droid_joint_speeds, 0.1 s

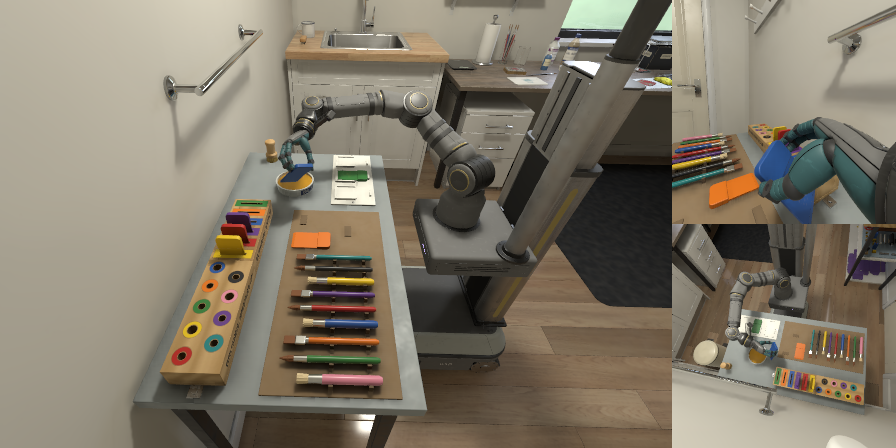R joints 54 59 74 71 17 66 -37, 548 68 142, -29 73 -62, 75 58 32, 51, tips 12 8 105, 19 72 106, 5 72 105. Torso joints 329. Base. Camera 444 789 577, 1 -75 -66, -100 -2 1

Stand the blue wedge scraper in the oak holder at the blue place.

[-0.26, 0.12, -0.11, -0.15, 0.23, -0.43, 0.41, 0.55, 0.000, 0.000, 0.000, 0.000, 0.000, 0.000, 0.000, 0.000, 0.000, 0.000, 0.000, 0.000, 0.00]
